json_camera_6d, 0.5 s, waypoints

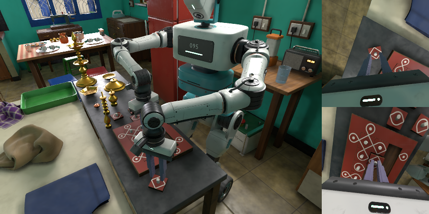R -65 101 909, 5 84 55, 74 -40 54, 12. L -11 241 697, 5 84 54, -90 -20 38, 30. Base. Camera 634, -5 -84 -55
{"right": {"position": [-0.065, 0.101, 0.909], "rotation": [-0.672, -0.378, 0.637, 0.739, -0.397, 0.544], "gripper": 0.012}, "left": {"position": [-0.011, 0.241, 0.697], "rotation": [-0.429, 0.510, -0.746, -0.902, -0.196, 0.385], "gripper": 0.030}, "base": [0.000, 0.000, 0.000]}

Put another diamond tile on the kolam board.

{"right": {"position": [-0.066, 0.105, 0.912], "rotation": [-0.678, -0.374, 0.632, 0.733, -0.400, 0.550], "gripper": 0.009}, "left": {"position": [-0.011, 0.241, 0.697], "rotation": [-0.429, 0.509, -0.746, -0.902, -0.197, 0.384], "gripper": 0.030}, "base": [0.000, 0.000, 0.000]}
